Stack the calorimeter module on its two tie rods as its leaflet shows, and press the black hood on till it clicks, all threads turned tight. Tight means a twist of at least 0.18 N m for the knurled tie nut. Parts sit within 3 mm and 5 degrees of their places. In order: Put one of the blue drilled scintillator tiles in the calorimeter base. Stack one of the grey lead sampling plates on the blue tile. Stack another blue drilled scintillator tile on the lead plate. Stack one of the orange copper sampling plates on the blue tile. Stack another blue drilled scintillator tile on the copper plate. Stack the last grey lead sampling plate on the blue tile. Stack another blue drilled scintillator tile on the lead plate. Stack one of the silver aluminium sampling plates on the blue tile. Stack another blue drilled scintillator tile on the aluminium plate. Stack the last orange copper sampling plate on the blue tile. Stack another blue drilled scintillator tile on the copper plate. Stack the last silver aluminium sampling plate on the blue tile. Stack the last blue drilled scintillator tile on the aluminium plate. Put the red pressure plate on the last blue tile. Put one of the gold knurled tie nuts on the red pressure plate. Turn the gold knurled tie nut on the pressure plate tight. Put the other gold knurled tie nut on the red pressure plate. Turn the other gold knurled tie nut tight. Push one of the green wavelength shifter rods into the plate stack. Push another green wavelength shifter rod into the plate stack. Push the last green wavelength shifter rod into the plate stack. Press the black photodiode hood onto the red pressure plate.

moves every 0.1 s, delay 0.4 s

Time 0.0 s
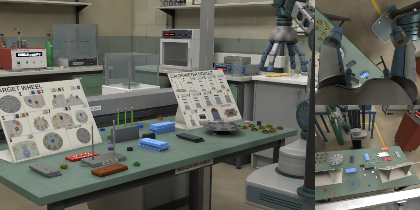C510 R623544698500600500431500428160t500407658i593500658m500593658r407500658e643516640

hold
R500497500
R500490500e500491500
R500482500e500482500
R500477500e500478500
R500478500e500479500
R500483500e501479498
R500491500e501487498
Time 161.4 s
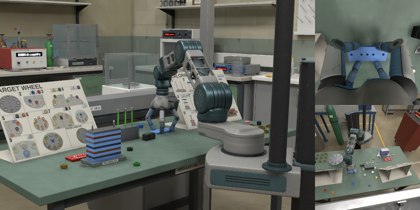C510 R507623780500600500400500506064t500458657i541500656m500541656r459500656e532531718

R500499500t500507498i488500497m500488497r512500497
R501493499t500508497i486500496m500487496r513500496
R502485496t500509498i485500496m500486496r514500496
R504477486t500510497i484500495m500484495r516500495
R507472471t500511497i483500495m500483495r517500495
R506468457i481500494m500482494r518500494
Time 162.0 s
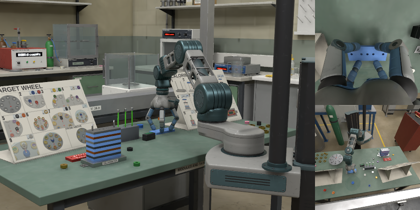C510 R507623780500600500400500506060t500460657i539500656m500539656r461500656e532531718

R501465447t500512496i480500493m500481493r519500493
R493466443
R486467443
R479469444
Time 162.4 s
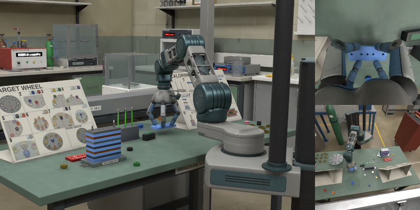C510 R509614774500600500400500506059t500461657i539500657m500539657r461500657e534523711

R474471445e496488453
R470473446e494492456
R466475446e495494462
R464477447
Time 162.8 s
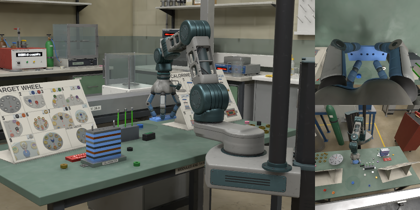C510 R507600751500600501400500506059t500461656i539500657m500539657r461500657e536510689

R463479448499500500500
R461481447
R460483447
R459485448
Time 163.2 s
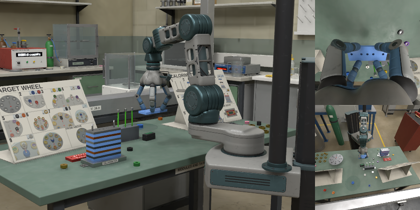C510 R494588728500600501400500506059t500461656i539500657m500539657r461500657e534506670

R460487448
R460489447
R460491447
R461493449
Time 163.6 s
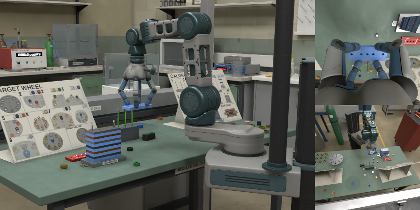C510 R480581709500600501400500506059t500461656i539500657m500539657r461500657e531505658

R462495450
R468498458
R477502470
R487503483
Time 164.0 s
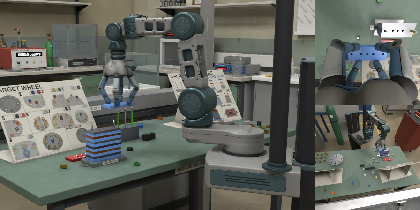C510 R460575684500600500400500506059t500461656i539500657m500539657r461500657e524505651

R494503493
R497502497
hold
hold
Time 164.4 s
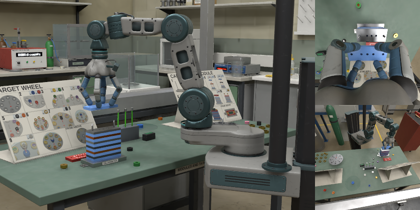C510 R447574666500600500400500506059t500461656i539500657m500539657r461500657e516507646

R501500501
hold
R501501499
R507504493
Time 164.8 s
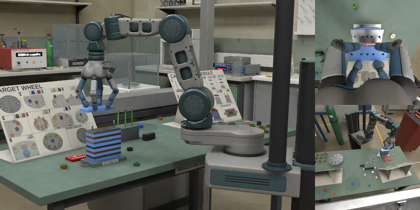C510 R445575664500600500400500506059t500461656i539500657m500539657r461500657e514507645

R512508487
R514513485
R512518487
R507519492
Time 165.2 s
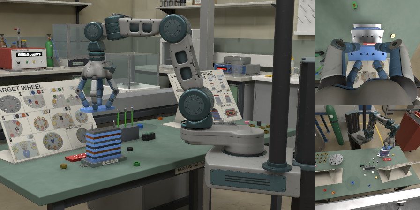C510 R445576664500600500400500506059t500461656i539500657m500539657r461500657e515507645

R503516497
R501514500
R500512501
R500507501
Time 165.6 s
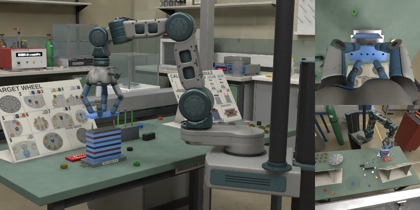C510 R450581658500600500400500506059t500461656i539500657m500539657r461500657e520506642

hold
hold
hold
hold
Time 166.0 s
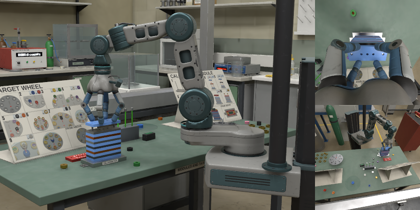C510 R451588657500600500400500506059t500461656i539500657m500539657r461500657e519506641

R500504500
R500508500
R500509500
R500507500
R500504500
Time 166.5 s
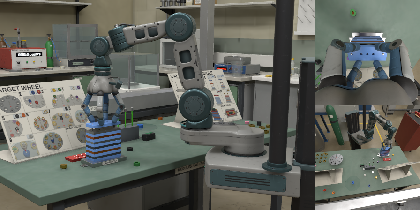C510 R451588657500600500400500506059t500461656i539500657m500539657r461500657e519506642

hold
hold
Rt500509497i484500495m500485495r515500495
Rt500493501i502500500m500503500r497500500
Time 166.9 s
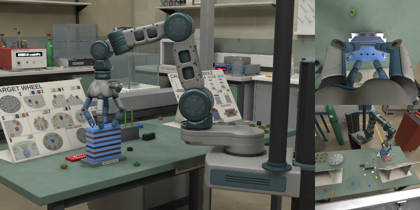C510 R451592657500600500400500506059t500461656i539500657m500539657r461500657e518506642

R500500500t500475502i523500502m500524502r476500502
Rt500469501i531500501m500531501r468500501
Rt500477500i529500500m500529500r471500500
Ri515500499m500514499r486500499
Ri505500499
hold
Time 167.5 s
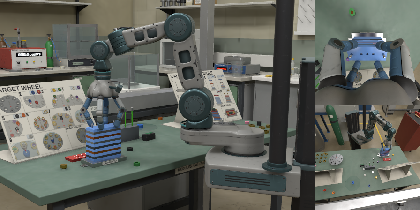C510 R451592657500600500400500506086t500445658i550500658m500550658r450500658e518506642

R500495500
R500485500
R500480501500504500500
R499484501500509500500
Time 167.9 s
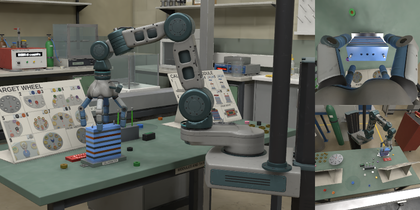C510 R451592657500600500400500506122t500429658i571500657m500570658r430500658e518506642

R495488503500517500500
R491487507500525500500
R487486511500530500500
R483488513500532500500
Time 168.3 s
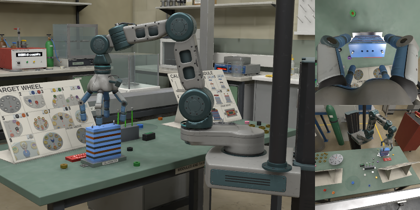C510 R451587657500600500400500508122t500429658i570500657m500570658r430500658e519506641

R481491514500533500500
R481493515500533500500
R481496515500533500500
R482499514500533500500
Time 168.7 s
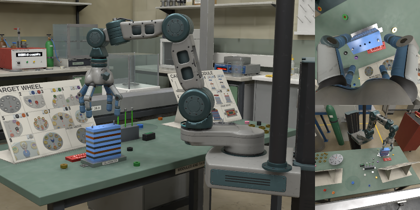C510 R446580661500600500411500546122t500429658i570500657m500570658r430500658e516507642

R483502513500533500500
R484505513500533501500
R485508513500533501500
R485510514501533501500
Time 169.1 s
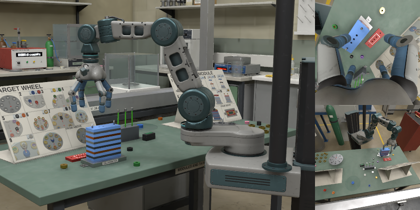C510 R439578667500600500439500579122t500429658i570500657m500570658r430500658e507510644

R486512514501533501500
R487515513500534500500
R488517512500533500500
R489519511500533501500
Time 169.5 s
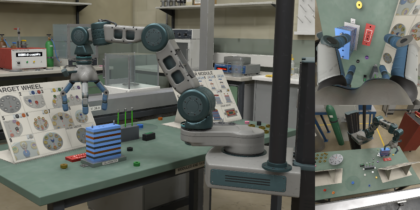C510 R432580672501600500484500599122t500429658i570500657m500570658r430500658e500515648

R492520507500533501500
R495521504500533501500
R497523500501533500500
R500523495501533500500
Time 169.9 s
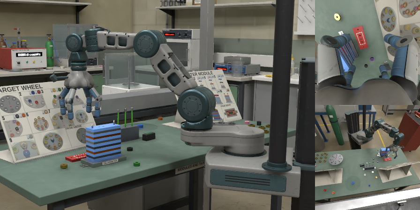C510 R426587678501600500539500592122t500429658i570500657m500570658r430500658e493520651

R503523490500533500500
R506522487500533501500
R507521485500533500500
R507519484500532500500
